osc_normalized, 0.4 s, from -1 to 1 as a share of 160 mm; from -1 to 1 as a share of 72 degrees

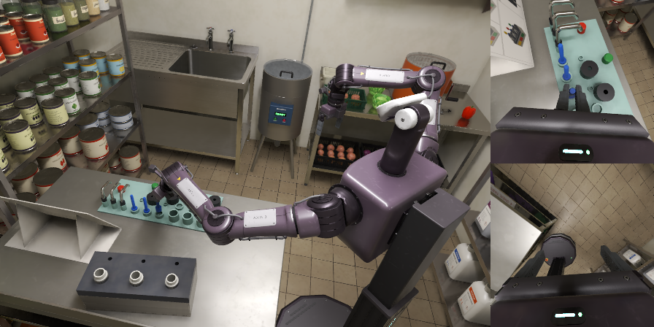R 484 -241 354, 0 0 -100, 0 -100 0, 110. L 696 497 132, 52 24 -82, 42 -91 1, 11. Base. Camera -270 779 1109, 62 -47 -63, -57 -82 6

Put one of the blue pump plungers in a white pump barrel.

[0.000, 0.000, 0.000, 0.000, 0.000, 0.000, -1.00, -0.441, 0.129, 0.319, 0.001, -0.003, 0.095, 0.87, 0.000, 0.000, 0.000]
